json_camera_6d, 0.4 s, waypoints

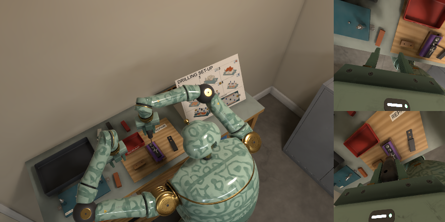R -88 104 1278, 6 61 79, 97 -23 10, 33. L -233 244 1225, 5 60 80, 83 -47 29, 50. Base. Camera 1269, -6 -60 -79
{"right": {"position": [-0.088, 0.104, 1.278], "rotation": [-0.243, -0.755, 0.609, 0.968, -0.227, 0.104], "gripper": 0.033}, "left": {"position": [-0.233, 0.244, 1.225], "rotation": [-0.549, -0.649, 0.527, 0.834, -0.466, 0.295], "gripper": 0.050}, "base": [0.000, 0.000, 0.000]}

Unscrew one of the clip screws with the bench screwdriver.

{"right": {"position": [-0.087, 0.105, 1.278], "rotation": [-0.343, -0.727, 0.595, 0.937, -0.306, 0.166], "gripper": 0.000}, "left": {"position": [-0.233, 0.244, 1.226], "rotation": [-0.549, -0.649, 0.527, 0.834, -0.466, 0.295], "gripper": 0.050}, "base": [0.000, 0.000, 0.000]}
